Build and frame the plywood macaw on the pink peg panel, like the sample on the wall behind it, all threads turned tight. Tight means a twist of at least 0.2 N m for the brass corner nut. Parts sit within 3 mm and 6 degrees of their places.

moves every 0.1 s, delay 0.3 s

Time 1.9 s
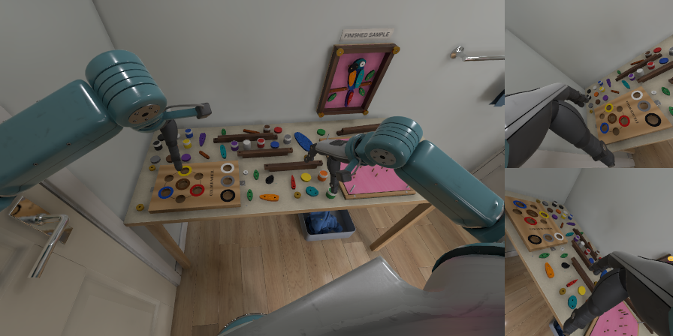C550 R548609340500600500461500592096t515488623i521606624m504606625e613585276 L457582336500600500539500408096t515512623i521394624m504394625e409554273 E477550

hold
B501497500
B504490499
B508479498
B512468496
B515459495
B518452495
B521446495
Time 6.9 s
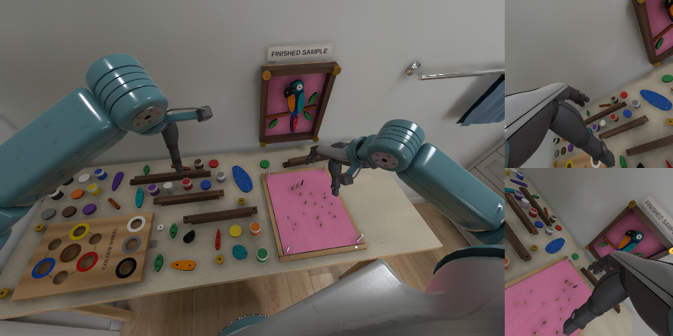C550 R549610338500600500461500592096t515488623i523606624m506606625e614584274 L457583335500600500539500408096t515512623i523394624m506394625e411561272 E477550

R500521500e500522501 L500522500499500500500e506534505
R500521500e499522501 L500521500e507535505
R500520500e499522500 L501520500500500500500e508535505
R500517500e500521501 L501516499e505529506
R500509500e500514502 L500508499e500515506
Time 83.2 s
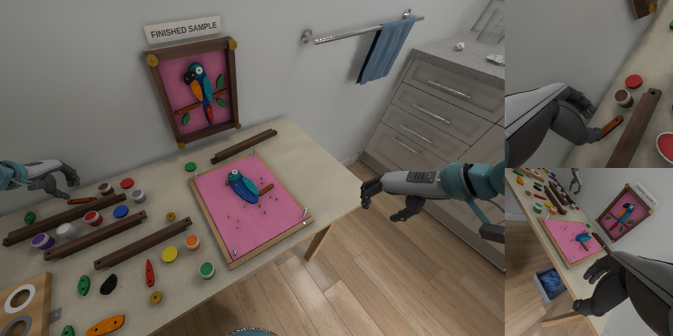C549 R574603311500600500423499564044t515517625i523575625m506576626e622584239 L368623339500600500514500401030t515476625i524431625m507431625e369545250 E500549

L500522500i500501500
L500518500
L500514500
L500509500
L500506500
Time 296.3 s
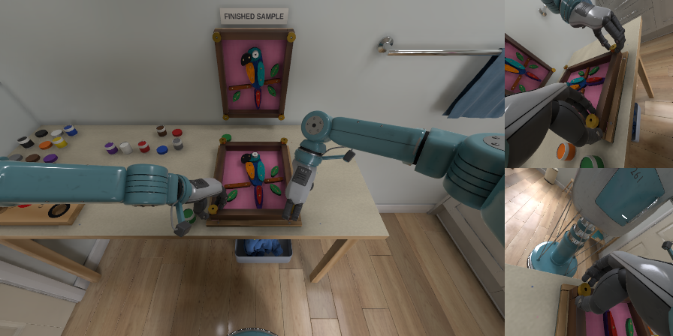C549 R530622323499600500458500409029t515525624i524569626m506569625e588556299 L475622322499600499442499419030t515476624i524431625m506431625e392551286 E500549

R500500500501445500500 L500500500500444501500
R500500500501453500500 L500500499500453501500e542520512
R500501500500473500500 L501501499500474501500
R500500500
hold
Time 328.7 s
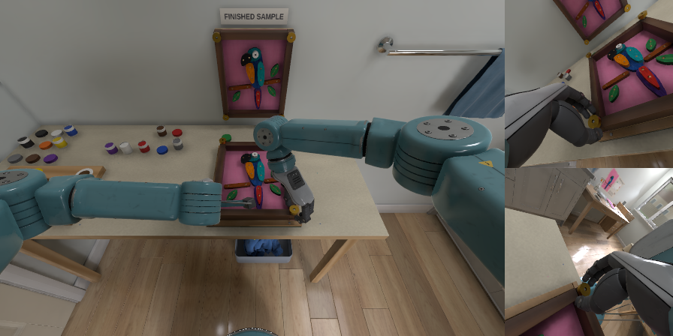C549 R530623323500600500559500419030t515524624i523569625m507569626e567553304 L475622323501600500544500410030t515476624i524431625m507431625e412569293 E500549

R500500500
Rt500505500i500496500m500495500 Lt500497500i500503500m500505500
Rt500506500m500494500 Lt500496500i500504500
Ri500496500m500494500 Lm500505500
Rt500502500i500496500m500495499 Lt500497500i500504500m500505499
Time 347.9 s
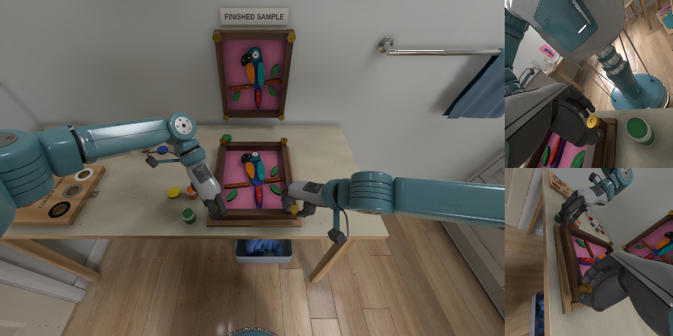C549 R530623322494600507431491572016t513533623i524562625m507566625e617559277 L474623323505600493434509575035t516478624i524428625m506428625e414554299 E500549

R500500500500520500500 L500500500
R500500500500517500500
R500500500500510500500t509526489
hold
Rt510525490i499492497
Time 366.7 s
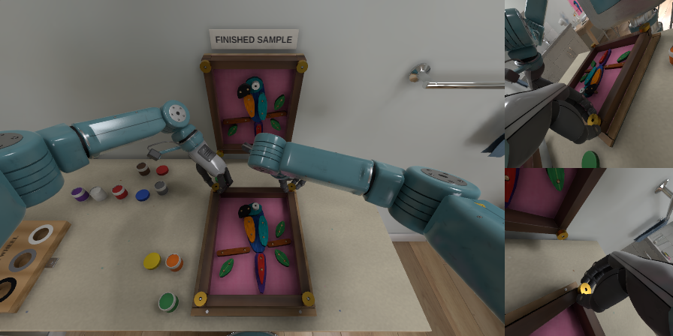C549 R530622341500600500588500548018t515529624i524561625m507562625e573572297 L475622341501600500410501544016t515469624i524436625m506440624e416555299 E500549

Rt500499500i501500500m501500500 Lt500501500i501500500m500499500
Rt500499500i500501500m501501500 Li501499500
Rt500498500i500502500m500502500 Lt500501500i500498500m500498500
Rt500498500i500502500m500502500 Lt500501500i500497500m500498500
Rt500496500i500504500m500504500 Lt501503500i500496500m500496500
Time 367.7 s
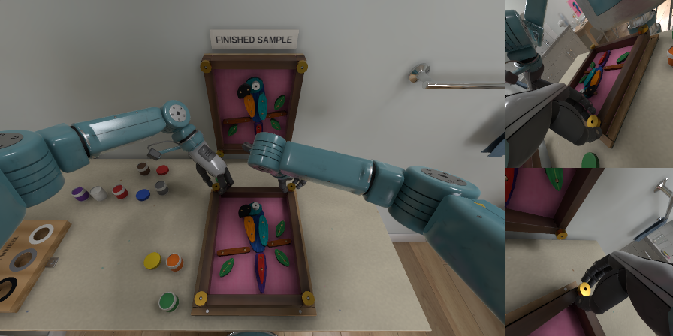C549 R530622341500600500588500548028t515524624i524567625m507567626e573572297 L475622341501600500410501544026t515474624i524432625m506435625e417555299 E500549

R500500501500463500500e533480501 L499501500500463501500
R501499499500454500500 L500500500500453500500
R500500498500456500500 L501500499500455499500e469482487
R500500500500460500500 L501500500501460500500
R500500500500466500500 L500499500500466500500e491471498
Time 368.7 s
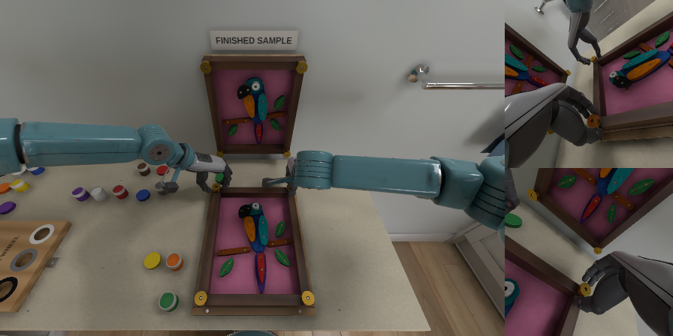C549 R530622341500600500508500600031t515524624i524569625m507570626e596562293 L475622341500600500414500449029t515475624i524431625m507431625e401543294 E500549

R501500500500456501500 L501499502501454500500
R501500500500457501500 L500499502501456500500
R500500500500461501500 L500500501501460500500
R500500501500464500500 L500500501500464500500e522512510
R500499501500466500500 L500500500500466500500
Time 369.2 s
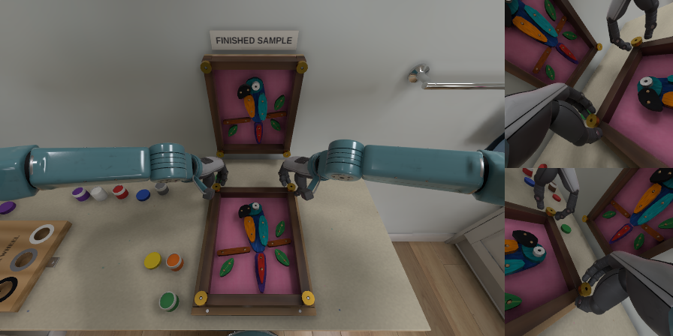C549 R530622341500600500442501581031t515524624i524569625m507570626e606555289 L475622341500600500466500406029t515475624i524431625m507431625e400554291 E500549

R500499501500466500500e492510504 L500500500500466500500
R499500500500465500500e488523502 L501500500500465501500e530506511
R499501499500460500500 L500501500500461501500e535505512
R499500499500453500500 L500500500500454500500
R499500500500447500500 L500501499499448500500e544507509
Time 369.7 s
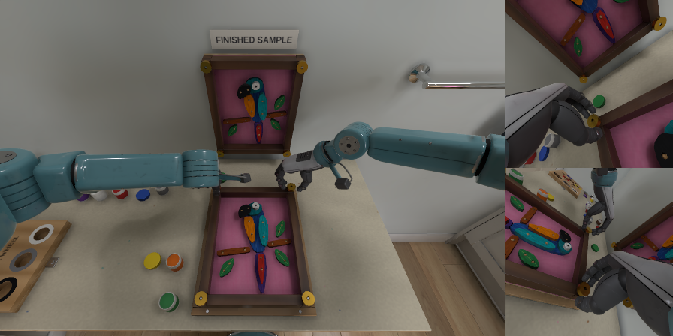C549 R530622341501600500405501531031t515524624i524569625m507570626e605551290 L475622341501600500530500405029t515475624i524431625m507431625e411561296 E500549

R499500500500445500500 L500501499499446501500e546492511
R500499499500455500500 L500499500500456501500e537485510
R500499499500476500500 L500498500501476501500
R500500500500492499500
hold
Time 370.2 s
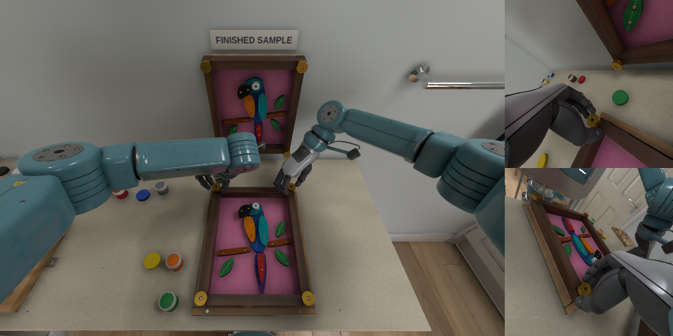C549 R530622341500600500415500447031t515524624i524569625m507570626e587559298 L475622341500600499593500462029t515475624i524431625m507431625e432562301 E500549

hold
hold
Rt500505500i500496500m500494499 Lt500495500i500504500m500504500
hold
Rt500505500i500496500m500494499 Li500504500m500504500
Rt500499500i500496500m500495500 Lt500499500i500504500m500505500
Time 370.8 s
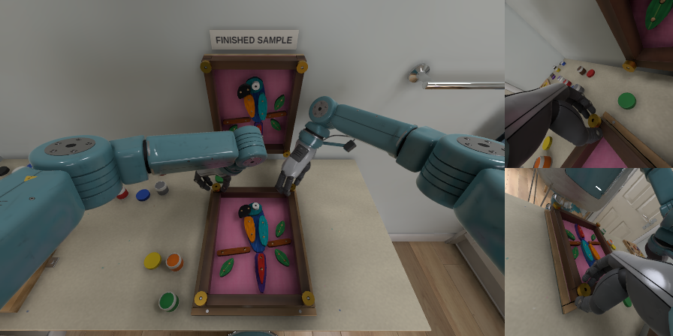C549 R530622341500600500423500436031t515524624i524569625m507570626e580558300 L475622341500600500597500474029t515475624i524431625m507431625e437560302 E500549

Rt500499500i500496500 Lt500501500i500504500
Rt501506499i500499500m500499500 Lt500495499i499502500m500501500
Rt501510498i499499499m499498498 Lt501487496i499504498m499502498
Rt501510498i499499499 Lt502481494i498507497m499506497
R500500500500510500500t501510497i499497499m500496498 L500500500500510500500
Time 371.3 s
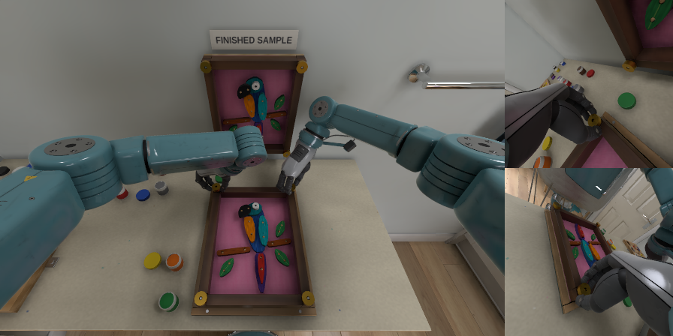C549 R530622341500600500423500436022t515526625i524563625m507562626e580558301 L475622341500600500597500474020t515472624i524436625m507437625e437560302 E500549

R500500500500531500500t501511497i499495499m500495498 L499500501500531499500t502489498i499506499m500504499e477488501
R500500499501547500500 L499500501500547499500t502489497
R500500499501553500500t501513497i499494498m500494498 L499500501500553500500
R500500500500551501500t502515496i499493498m500493498e541491480 L500500501500551500500t501486496i499508498m500504498
R500500500500545501500t503517495i499492497m500492497 L500500500500545500500t501484495i499508497m500505498
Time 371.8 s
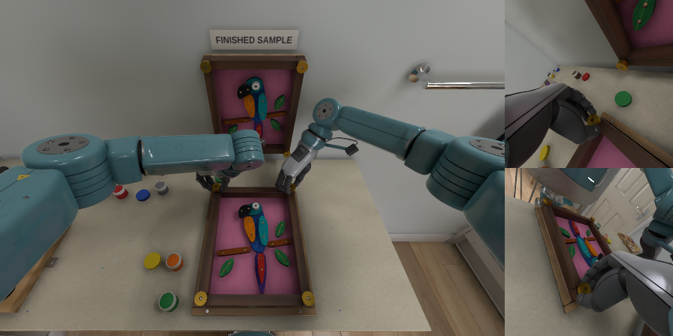C549 R530622341501600500412501452019t515529624i523563625m506563624e586559298 L475622341500600500590500456017t515469624i523436625m506438624e433558302 E500549

R500500500500540501500 L500500500500540500500t501483495i499509497e468487491
R500500499500537501500m499492497e513492493 L501500500500537499500t501486496i499508498m500504499
R500500499500536501500e509503492 L501500500500536499500t501489497i499506498m500503499
R499500499500536500500 L501500500500536500500
R499500500500538500500 L501500500500537500500e480487491
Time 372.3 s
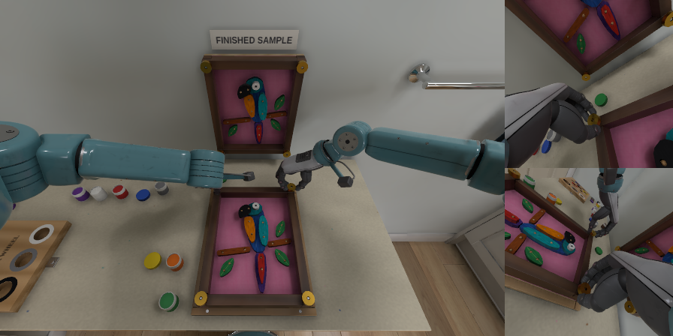C549 R530622341501600500406501535018t514530624i523562625m507562625e605554290 L475622341500600500525500403017t515469624i524436625m506438624e414551299 E500549

R499500500500542500500 L501500499499541499500
R499500500500546500500 L501501499499546499500e492476497
R500500500501540500500 L501501499500540499500t502489497i499507498
R500499500501530500500 L501500498500529499500t502487496i499508498m500505498
R500500500500524500500 L501500498499522500500t503485496i499509498m500506498
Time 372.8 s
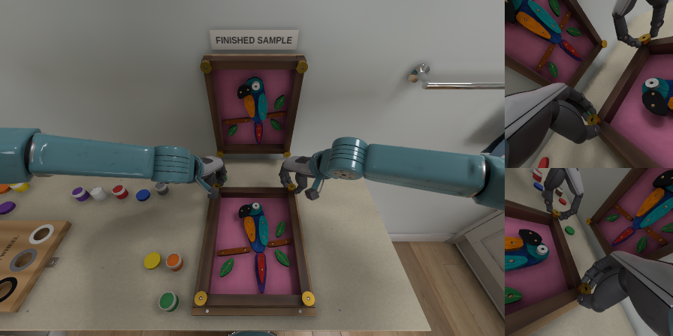C549 R530622341500600500449501586018t513530624i523562624m506562625e606559287 L475622341500600500458500409017t514469624i524436625m506437625e402544294 E500549

R499500500500521500500 L501500499500520500500t503485495i499510497m500507497e510488505
R500500500500520499500 L501500499500519500500e499509500
R500499500500520499500 L502500499500519500500e491527496
R499500500499519499500 L501500498499520500500
R499500500499523500500e480503509 L501500498499524500500e494537494
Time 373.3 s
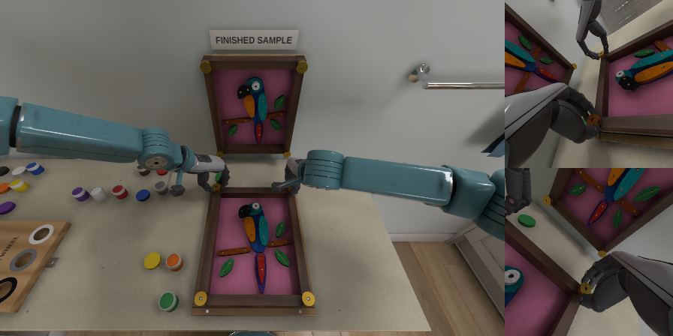C549 R530622341499600500502500600017t514530624i523562624m506562625e599566290 L475622341500600500417500444017t514468624i524436625m506438625e405533296 E500549

R500500500500532500500 L501500498499533500500
R500500500500541499500e463508511 L500500498500541500500
R500500500499548499500 L501500497500548500500
R500500500499549499500e456503510 L501500497499549500500
R500499499499533499500 L501500497499533500500
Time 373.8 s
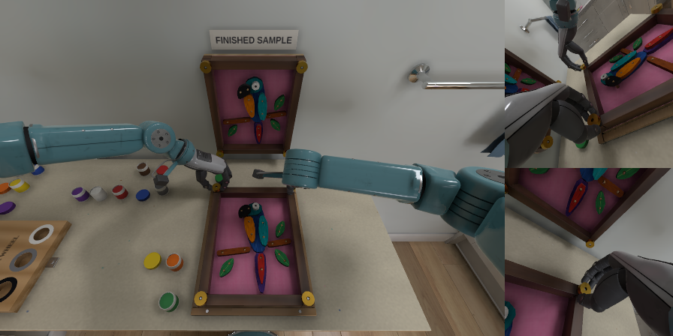C549 R530622341499600500543500590017t514530624i523562624m506562625e589569293 L475622341500600500401500483016t515469624i524436625m506438624e403548294 E500549

R500499499 L501499497499513500500
R500499499500503499500
Lt503483495m500505498
hold
hold
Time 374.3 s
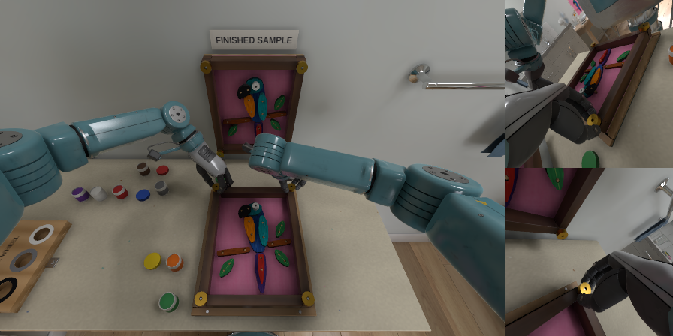C549 R530622341500600500587500548017t514530624i523562624m506562625e573571297 L475622341501600501410500544017t514469624i524437625m506439624e416555299 E500549

hold
hold
R500499499
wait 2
Rt501508498i499496499m500496499 Lt501491498i499504499m500502499
Rt499500500i500499500m500499500 Lt500499500i500501500m500501500
Rt500499500i500501500m500501500 Lt500501500i500499500m500499500
R500499499t500498500i500501500m500502500 Lt500501500i500498500m500498500
Rt500498500i500502500 Lt501501500i500497500m500497500
Rt500497500i500502500m500503500 Lt501501499i500496500m500497500
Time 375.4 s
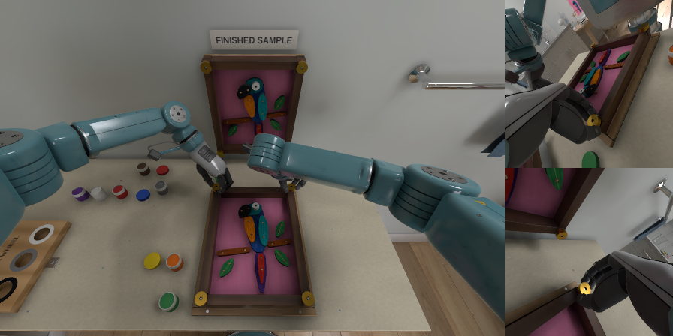C549 R530622341500600500588500548020t514529624i524564625m506563625e573571297 L475622341501600500410500544019t514471624i524437625m506438624e417555299 E500549

Ri500503500 Lt501502499i500498500m500497500
hold
Rt501499500i500501500m500503500 Lt501501500
Rt501499500i500501500
R500500500500488500500e512488504 L499501500500489500500i500499500m500499500
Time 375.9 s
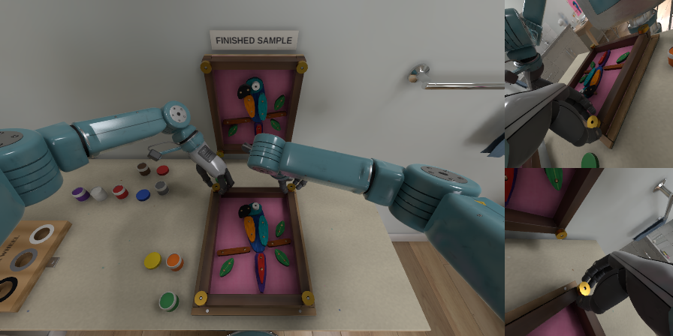C549 R530622341500600500588500548026t514526624i524567625m506566625e573571297 L475622341500600500410500544026t514474624i524433625m506434624e417555299 E500549

R500500500500467500500e530480503 L499501500500468501500m500498500
R501500500500455500500 L499500500500455500500m500498501
R501500499499455500500 L500498500500455499500i500499501
R500500499499459500500i500501500 L501499500500459500500m500499501e480475492
R500500500500465501500 L501500500500465500500i500499500
R500500500500471501500 L500500500500470499500
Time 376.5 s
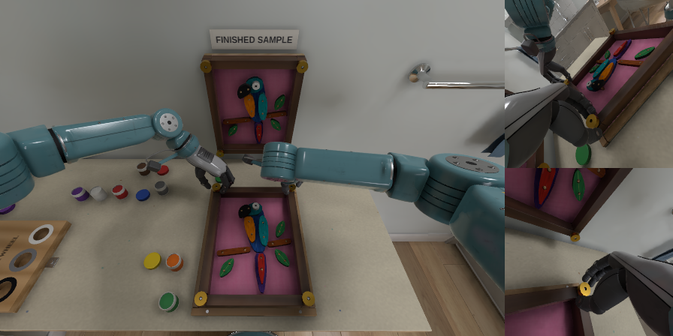C549 R530622341500600501563499578029t515525624i524569625m506569625e583565297 L475622341499600500400499507028t515475624i524432625m506432625e407553295 E500549

R500500500500473500500 L500500499500472499500e496488499
R500500500500472500500 L501500499499471500500e493506495
R500500500500470501500 L500500499499469500500
R501500500499464501500 L500500501500463500500e496527494
R501500500499457500500 L500500502501456500500
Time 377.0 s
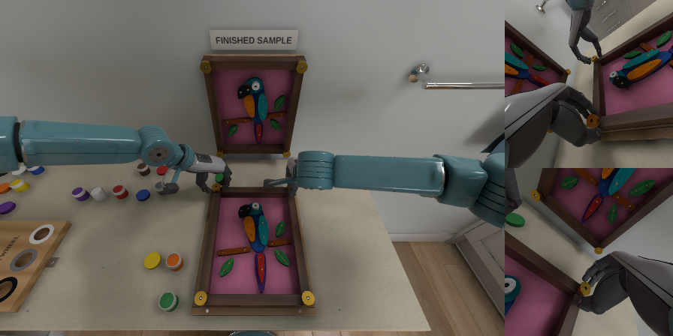C549 R530622341501600500505500600030t515525624i524569625m506569625e597560293 L475622341500600500415500448029t515475624i524431625m506431626e401542294 E500549

R500500500500456500500 L500499503501455500500
R500499500500459501500 L500498502501458500500
R500500501500463501500e498480505 L500500500501463500500e522512509
R500500502500467500500 L500501500501466500500
R500499501500468500500 L500501500500467500500
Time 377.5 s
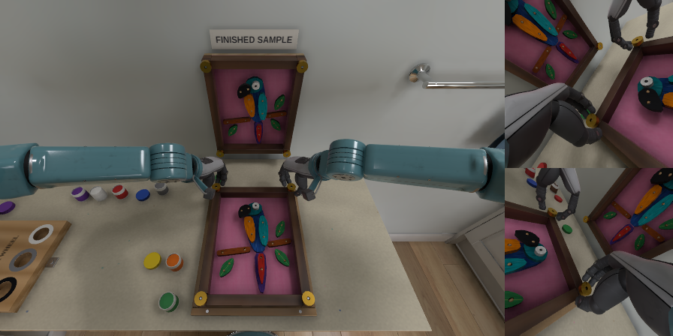C549 R530622340501600500441501581030t515525624i524570625m506569625e607553289 L475622341500600499467499406029t515475624i524431625m506431626e401554292 E500549

R499500500500466500500e492519502 L500500500500466501500e528509511
R500500500500464500500 L501500500500465501500e531504512
R500501499500458500500 L501500501500459500500
R499499500500451500500 L500500501500452500500e541510508
R499500499500446501500 L499501499499448501500e544500510
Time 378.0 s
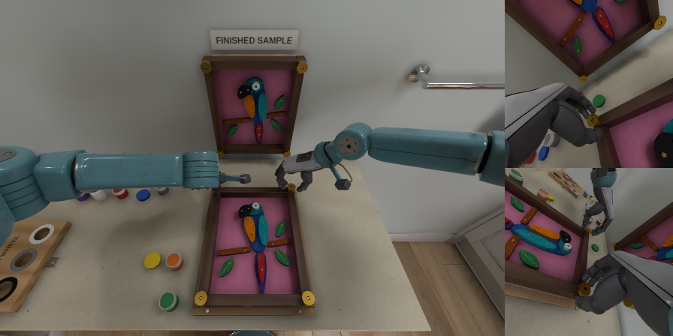C549 R530622341501600500405501531030t515525624i524570625m506569625e604551291 L475622341501600500530500405029t515475624i524431625m506431626e413560297 E500549

R499500499500446501500 L500500499499448501500e543490510
R499500500500463500500 L500499500500463501500
R499499500500484499500 L500499500501484500500
hold
R501500500
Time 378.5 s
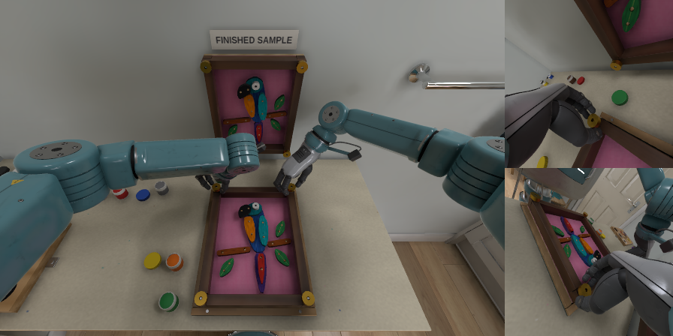C549 R530622340499600500415499447030t515525624i524570625m506569625e585557299 L475623341500600499592499461029t515475624i524431625m506431626e434561302 E500549

hold
hold
R500501501
R501502501
hold
hold
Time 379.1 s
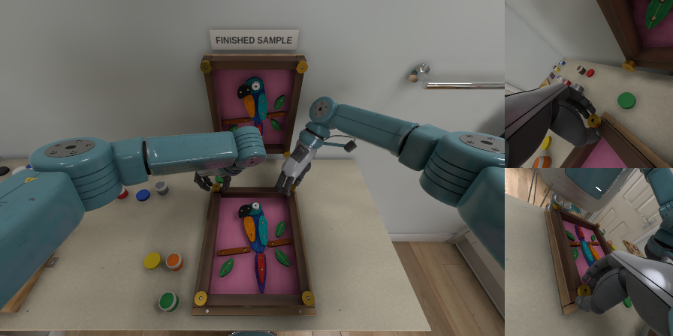C549 R530622341500600500423500436030t515525624i524570625m506569625e580557301 L475622341500600500597500474029t515475624i524431625m506431626e437561302 E500549

hold
Rt500504500i500497500m500496500 Lt500497500i500504500m500505499
Ri500496500m500495500
Rt500504500m500495500 Lt500497501i500504500m500505500
Rt500504500i500496500m500495500 Lt500497500i500505500m500504500
Rt500499500i500496500 Lt500496500m500504500
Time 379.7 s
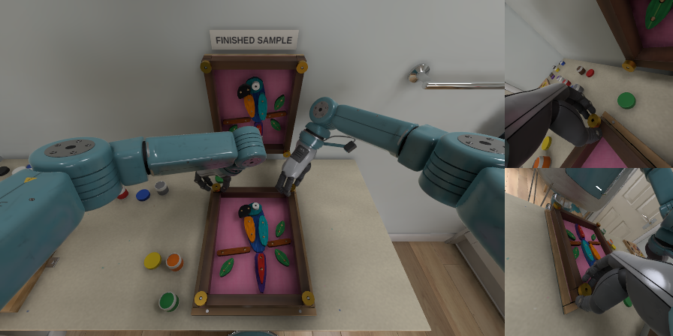C549 R530622341500600500423500436026t515526624i524568625m506567625e580557301 L475622341500600500597500474026t515474624i524433625m506433625e436561302 E500549

Ri500496500m501500500 Lt500498500i499500500m500501500
Rt501505499i500499500m500497499 Lt501492498i499503499m500503499
R500500501t501513497i499497499m500494497 Lt502485496i499506498m500506497
Rt501515496i499496498m500492497 Lt502482494i499508497m500508496
Rt501512497m500493497
R500500500501508500500t501512497i499495498 L500500501500508500500t501487496i499507498m500506498e495494501
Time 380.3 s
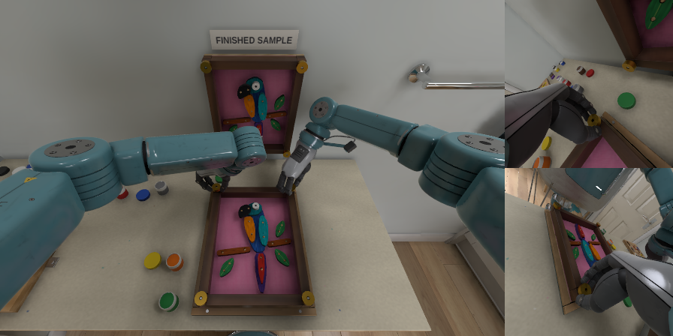C549 R530622341500600500423500436020t515528624i524563625m506563626e580557301 L475622341500600500597500474019t515471624i524436625m506437625e436561302 E500549

R500500500501529500500m499493497 L500499501500528500500t502489497
R500500500500546500500 L500499501500546500500t502488497
R500500500500553500500t501513497 L500499501500553500500t501486496i499508498m499507498e459483497
R500500500500552500500t501515496i499494499m500492497 L500500500500551500500t501484495i499509497m499507497
R500500500500545501500t501517495i499493498m500491497 L500500500500545500500t501483495
